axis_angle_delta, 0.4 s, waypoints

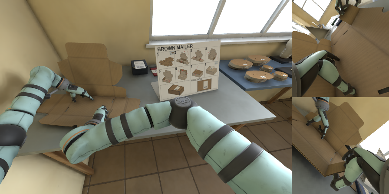R 492 164 45, 39 -2 -92, 92 -5 39, 30, tips 12 10 91, 13 69 91, 5 37 62. L 651 329 11, 9 0 -100, -12 99 -1, 61, tips 13 12 102, 13 -87 104, 5 -37 62. Base. Head -3 30. Camera 216 -6 455, 71 -4 -70, -5 -100 1

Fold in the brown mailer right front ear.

right position: 0.8 0.0 0.8; rotation: -0.07 -0.99 -0.14 2.7; gripper: 3.0; thumb: 0.1 0.1 0.0; index: 0.0 0.0 0.0; middle: 0.0 0.0 0.0
left position: -0.1 0.2 -1.9; rotation: -0.08 0.87 -0.48 0.8; gripper: 4.6; thumb: 0.4 -0.8 0.2; index: 0.5 1.3 0.3; middle: 0.0 0.1 0.1
base: 0.0 0.0 0.0
head: -0.2 0.0
